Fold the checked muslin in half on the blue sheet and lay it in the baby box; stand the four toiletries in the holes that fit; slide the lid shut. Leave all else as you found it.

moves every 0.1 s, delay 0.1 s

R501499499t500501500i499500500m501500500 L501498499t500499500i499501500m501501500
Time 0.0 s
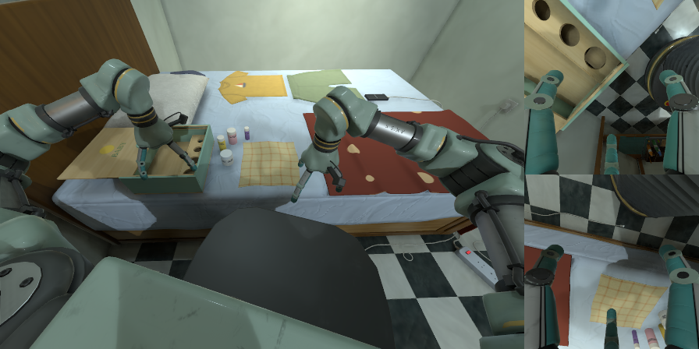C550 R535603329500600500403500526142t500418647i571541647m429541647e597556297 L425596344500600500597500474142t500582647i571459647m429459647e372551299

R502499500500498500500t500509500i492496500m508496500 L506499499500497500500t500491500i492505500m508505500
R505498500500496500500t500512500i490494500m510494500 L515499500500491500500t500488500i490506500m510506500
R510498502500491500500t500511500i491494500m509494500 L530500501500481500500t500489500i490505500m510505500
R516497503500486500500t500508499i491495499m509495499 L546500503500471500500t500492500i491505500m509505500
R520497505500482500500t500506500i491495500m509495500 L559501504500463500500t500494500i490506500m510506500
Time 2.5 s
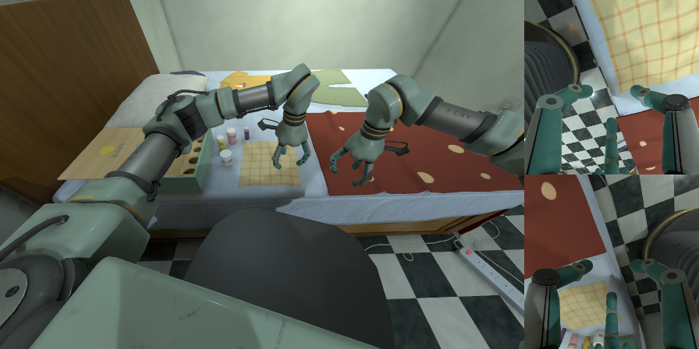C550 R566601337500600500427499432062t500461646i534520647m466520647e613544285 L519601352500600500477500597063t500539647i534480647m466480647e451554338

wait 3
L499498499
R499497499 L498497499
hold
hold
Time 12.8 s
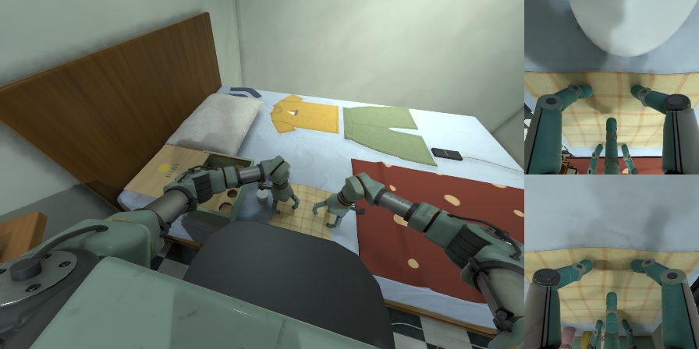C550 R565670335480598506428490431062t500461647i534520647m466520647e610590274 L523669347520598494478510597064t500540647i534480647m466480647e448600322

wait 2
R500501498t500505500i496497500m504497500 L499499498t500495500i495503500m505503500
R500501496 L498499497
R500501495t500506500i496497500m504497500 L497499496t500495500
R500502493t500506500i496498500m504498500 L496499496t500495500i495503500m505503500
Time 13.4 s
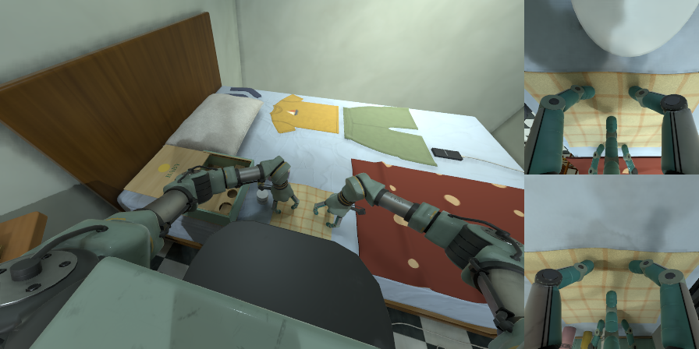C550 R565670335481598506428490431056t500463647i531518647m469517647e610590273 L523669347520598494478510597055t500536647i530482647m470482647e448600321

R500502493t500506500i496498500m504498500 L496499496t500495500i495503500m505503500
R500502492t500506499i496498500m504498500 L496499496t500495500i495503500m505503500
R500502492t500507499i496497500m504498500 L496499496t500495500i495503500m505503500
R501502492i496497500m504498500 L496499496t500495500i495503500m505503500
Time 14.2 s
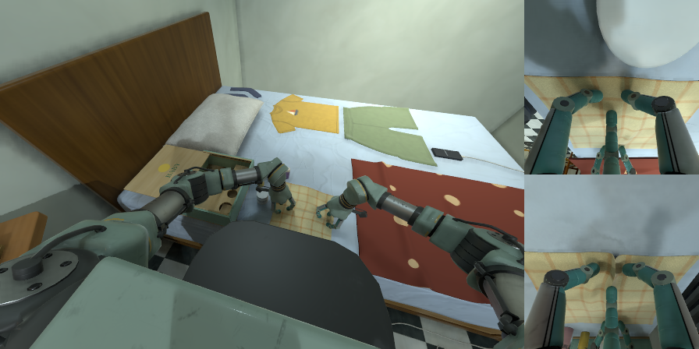C550 R566670332481598507428490431037t500472647i522513647m478513647e612590271 L520670345520598494478510597030t500524647i519489647m481489647e445600321

R500501493t500506500i496498500m504497500 L496499496t500495500i495503500m505503500
R500501493t500506500i496498500m504497500 L496498496t500495500i495503500m505503500
R501501492t500507499i496498500m505498500 L496498496t500495500i495503500m505503500
R501501492t500507499i496497500m505498500 L496498496t500495500i495503500m505503500
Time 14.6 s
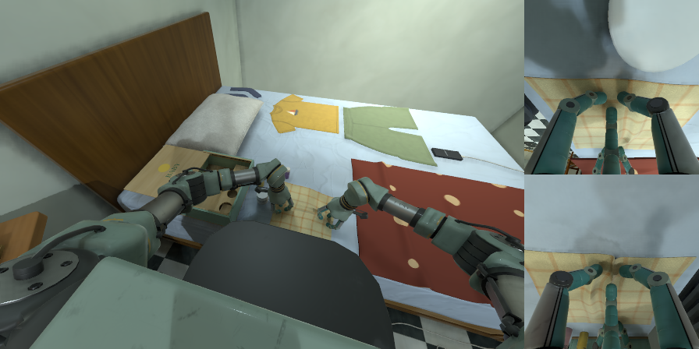C550 R566670331481598507428490431027t500477647i518510647m482510647e613590270 L519670344520598494478510597017t500518647i514492647m486492647e443601321

R501501492t500506499i496497500m505498500 L496499497t500495500i495503500m505503500
R501500493t500505500i496497500m505497500 L496499497t500495500
R500500493t500505500i496498500m505497500 L496499496t500497498i495503497m505503497
R500500494t500505500i495498500m505497500 L496498496t500492496i489506493m511506493
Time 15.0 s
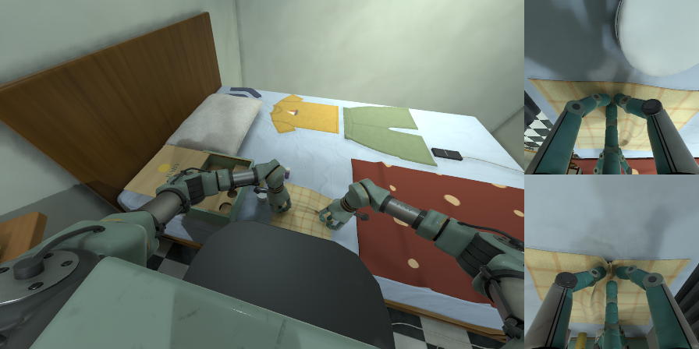C550 R566670329480598506428490431013t500484647i513507647m488507647e614590269 L518670343520598494478510597004t500511646i508495647m492495647e442601321

R500500495t500506500i495498500 Lt500499500i501500500m499500500
Rt500502499i498499499m502499499 Li502499501m498499501
Rt500507497i492495496m509495495
Rt500512494i486492491m515491491
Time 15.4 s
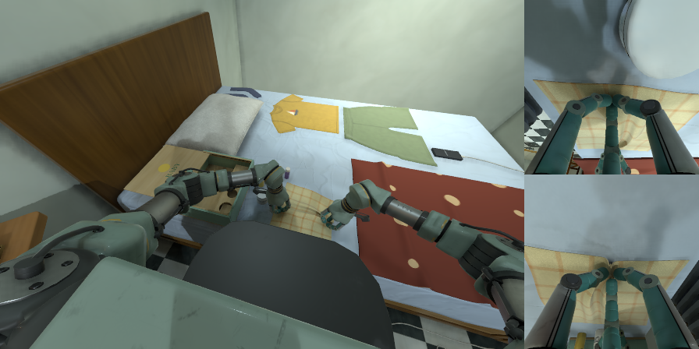C550 R567670328480598506428490431007t500487647i510506647m491505647e615590268 L517669342520598494478510597003t500510646i508496646m492496646e441601320

Rt500514493i483490489m517490489 L500499499
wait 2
Ri484491490
hold
L499498499t500509500i508495500m492495500
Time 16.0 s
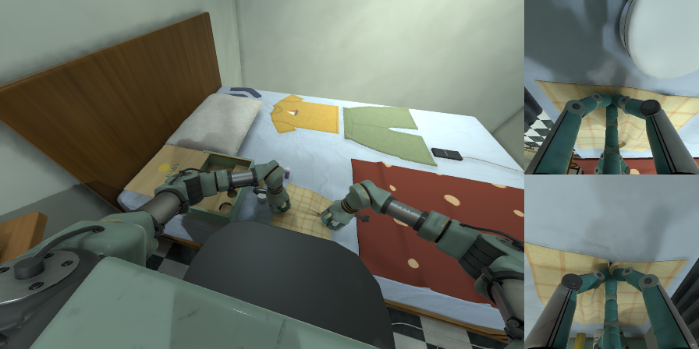C550 R566670328480598506428490431002t500490646i509505646m493503646e615590268 L518670342520598494478510597003t500510646i508496646m492496646e441601320

L499496499t500517500i515491500m485491500
L499493500t500524500i521487500m479487500
L500490500t500522500i520488500m480488500
L500488500t500514500
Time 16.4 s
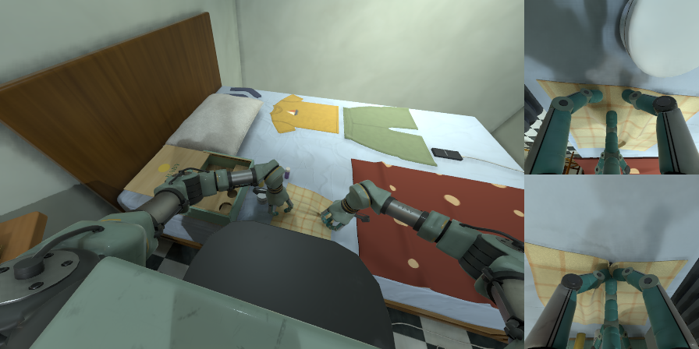C550 R566670328480598506428489431002t500490646i509505646m493503646e615590268 L517669342520598494478510597041t500530647i524486646m476486646e441601321

L500487500i507496500
L501486501
L504486502
L509488505
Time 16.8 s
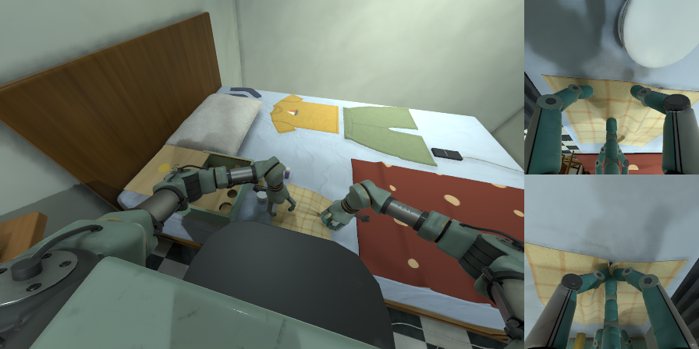C550 R566670328480598506428489431002t500490646i509505646m493503646e615590268 L518665342520598494478510597062t500540647i533481646m466480646e440599322

L514490507
L516494509500499500500
L517498509
L514502508
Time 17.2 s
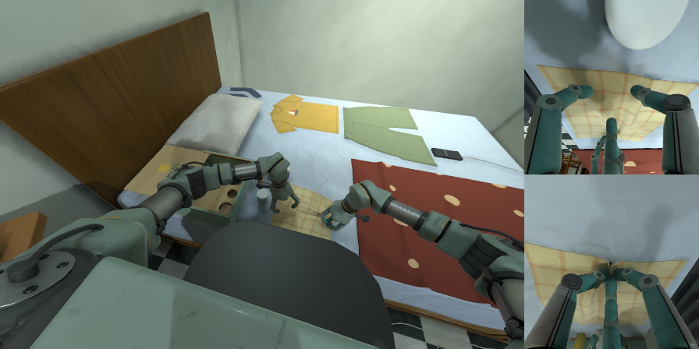C550 R566670328480598506428489431002t500490646i509505646m493503646e615590268 L522663345520598494478510597063t500540647i534481646m466480646e444597323

L511505506
L506507504
L503508501
L501509500
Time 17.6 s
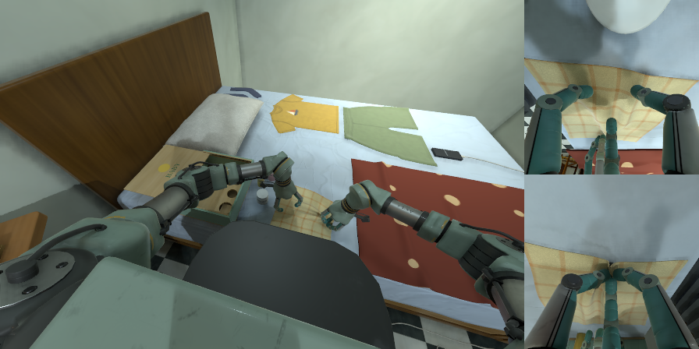C550 R566670328480598506428489431002t500490646i509505646m493503646e615590268 L525664347520598494477511597063t500540647i534481646m466480646e449597323

L500510500
L499510500
L499510499
L499508499
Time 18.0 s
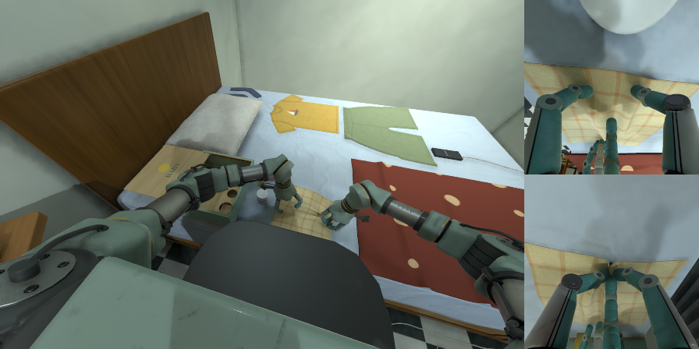C550 R566670328480598506428489431002t500490646i509505646m493503646e615590268 L525668347520598494477511597063t500540647i534481646m466480646e450599322

L500506499
hold
hold
L500501499
hold
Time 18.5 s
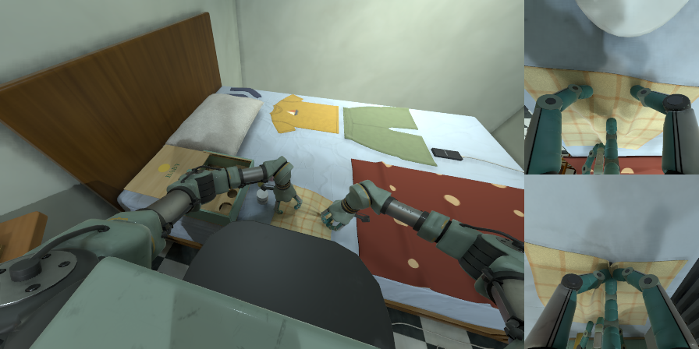C550 R567670328480598506428490431002t500490646i509505646m493503646e615590268 L525670347520598494477510597062t500539646i534480646m466480646e450600322

Rm515492491
Li501500501
hold
Ri485491491
Rt500510495m514493491
Ri486492491 L499501498t500496500i496502500m504502500
L498501497
Rt500509495i487492492m513494492 L497501496t500496500
L496501496t500496500i496502500m503502500
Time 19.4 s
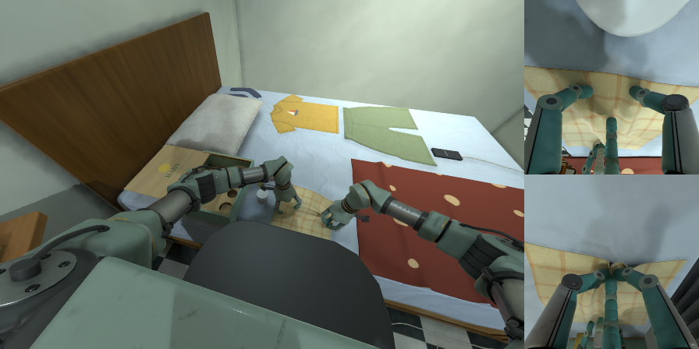C550 R566670328480598506428489431002t500490646i509505646m494503646e615590268 L525670347519598494477510597058t500536646i533481646m468481646e451600322

Rm512494492 L496501496t500496500i496502500m503502500
Rt500509496 L496501496t500496500i496502500m503502500
L496501495t500496500i496502500m503502500
L495500495t500496500i496502500m503502500
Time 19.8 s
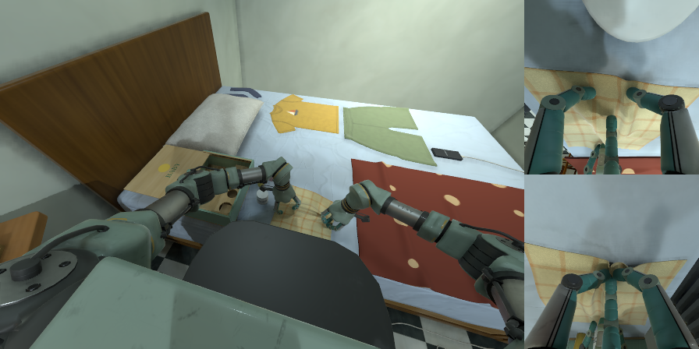C550 R566670328480598506428489431002t500490646i509505646m493503646e615590268 L524670346520598494477510597050t500532646i529483646m472484646e449600321

Ri487493493 L495500495t500496500m503502500
Rt500508496i488493493m511495493 L495500495t500496500i497502500m503502500
Rt500507496i489494494m511495494 L495500495t500496500i497502500m503502500
Rm510495494 L495500495t500496500i497502500m503502500
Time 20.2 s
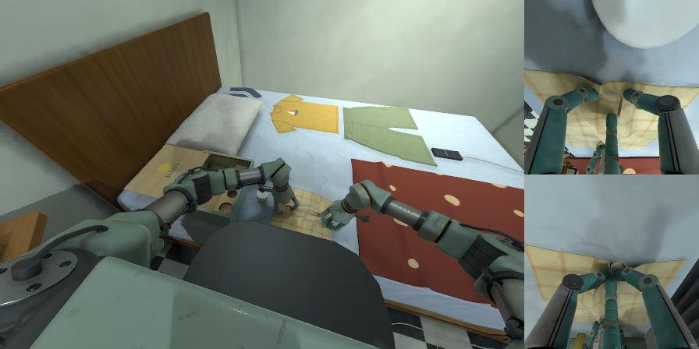C550 R566670328480598506428489431002t500490646i509505646m494503646e615590268 L523670345520598494478510597041t500528646i525485646m475486646e447600321

Rt500506497i490494495m510496495 L495500496t500496500i497502500m503502500
Ri490495495m509496495 L496500496t500496500i497502500m503502500
L496500496t500496500m503502500
L496500496t500496500i497502500m503502500
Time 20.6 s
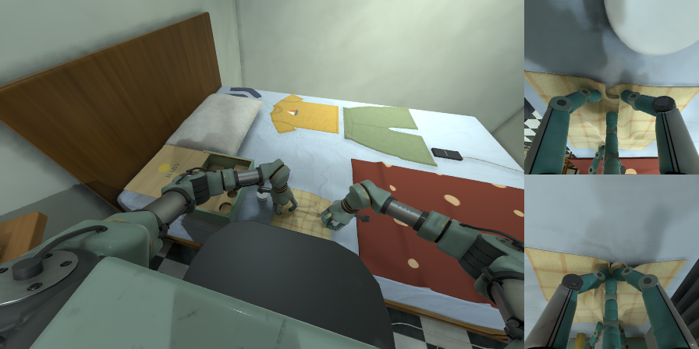C550 R566670328480598506428490431002t500490646i509505646m493503646e615590268 L522670344520598494477510597033t500523646i521488646m479488646e446601321

Ri491495495 L496500496t500496500m503502500
Rm508496495 L496499496t500496501i497502501m503502501
Rt500505497 L496499496t500496501i497502501m503502501
Rm508497496 L495499495t500496500m504502500
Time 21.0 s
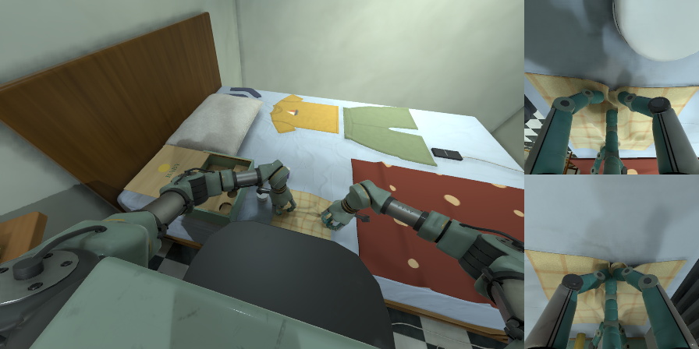C550 R567670328480598506428490431002t500490646i509505646m493503646e615590268 L521670343520598494477510597024t500518646i518490646m482490646e445601321

Lt500494500i496502500m505503500
Rt500506497m509496495 Lt500494500i496502500m505503500
Rt500507497i489494494m510495494 Lt500495500i496502500m505503500
Li496503500m505503499
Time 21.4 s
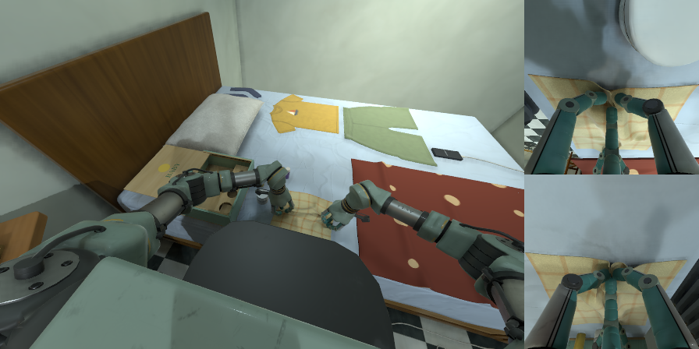C550 R567670328480598506428490431002t500490646i509505646m493503646e615590268 L520670342520598494477510597014t500513647i514492647m487493647e443601320

Li496503500
Lt500495498i496502498m505502498
Rt500506497i490495495m509496495 Lt500490495i490506494m510506494
Ri491495495m508496495 Lt500486493i486508491m515508491
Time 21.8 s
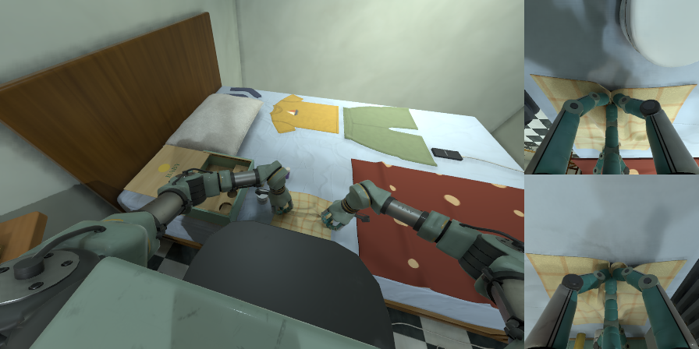C550 R567670328480598506428490431002t500490646i509505646m494503646e615590268 L520670342520598494477510597007t500511647i511494647m491495647e443601321

Rt500505498m508497496 Lt500490495i490507493m511506493
Ri492496496 Lt500492496i491506495m507504496
Li493506495m505504496
Rt500508496i488493493m512494493 Lt500490494i489508493m509506494
Rt500512494i483491490m516492490 Lt500489494i488509492m510507493
R499497500t500512493i483491489m516492489 L499497500
R499493500500500498500 L498493500501500502500
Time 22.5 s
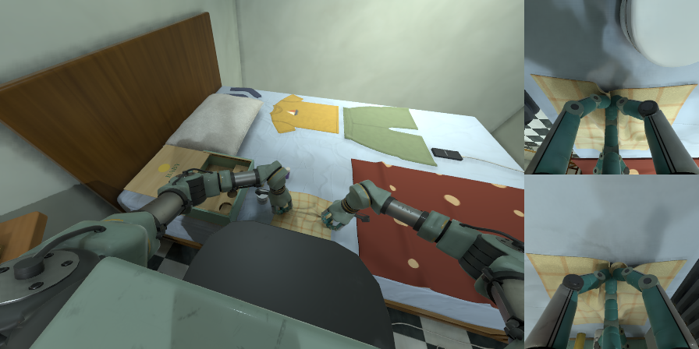C550 R567670328480598506428490431001t500491646i509505646m494503646e615590268 L520670342520598494477510597000t500507646i507494645m496497644e443601320

R499485503499500496500 L497485503502500504500
R499475507499500493500 L497475507503501506500
R501463515500500491500 L500464515504501508500
R504453524501500489500 L504454523506500508500e518459524
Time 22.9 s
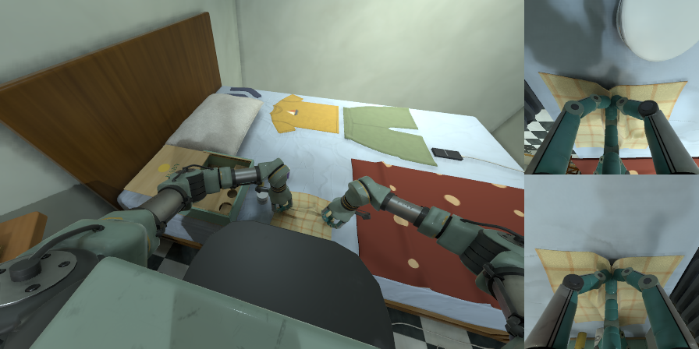C550 R567666329484599505428492431000t500491646i508505646m494503646e615588270 L519666343516599496477508597000t500507646i507494645m496497643e443599322

R507446531502500488500 L508447530508500509500
R510443536502501488500 L511444535509499509500
R511444539503501489500 L512445538509500507500
R512448541505501491500 L512448541509500505500
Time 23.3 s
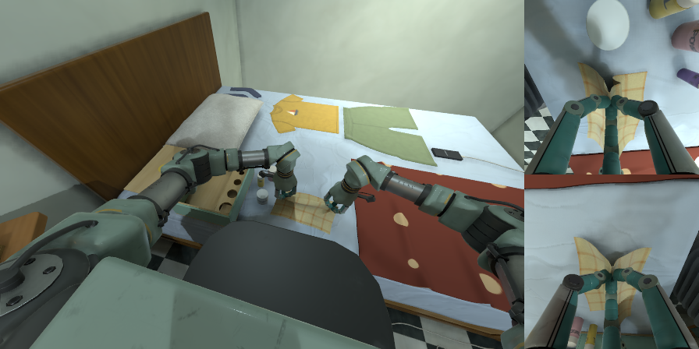C550 R569651338496600507427502431000t500491645i508505646m494503646e613578278 L521651352507600504477498597000t500507646i507494645m496497644e449586329

R512454543507500493500 L513454543509500502500
R513461544508500495500 L513461545509500500500t500488494
R510478534507500496500 L510478535508500499500
R504501515 L504502516e508497500
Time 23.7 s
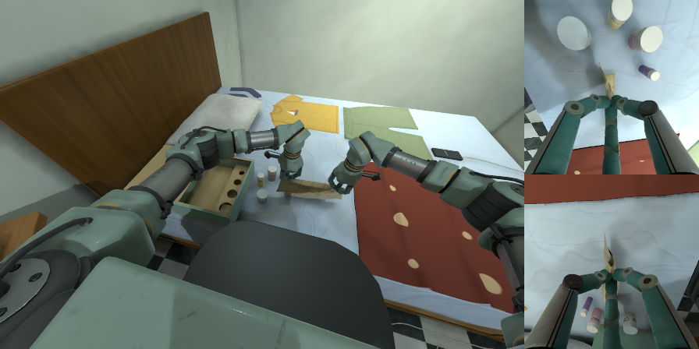C550 R573637352503599514428512432000t500491646i508505646m494503646e610568285 L525637366504599513477488597000t500507646i507494645m496497643e456574333

R498523494503500498500 L498523494503500499500t500488493m511507493e497511497
R493536479502500499500 L493536479502500499500i488509492e489521495
R491541469503500499500 L490540469503499499500e483523494
R489541462505500499500 L488541461504500498500e480523494
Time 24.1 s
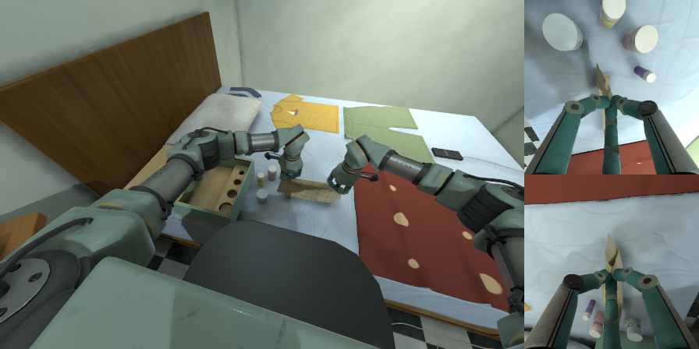C550 R573643351505598517428515433000t500491646i508505646m494503646e609570285 L525643366505598516477485596000t500507646i507494645m496497644e457574333

R487541456506500499500 L486540456506500498500e479520494
R485540453507500498500 L485540453506500498500e480518494
R485538453507500498500 L485538452506500498500e485512496
R485534454507500498500 L485535453506500498500e489511496
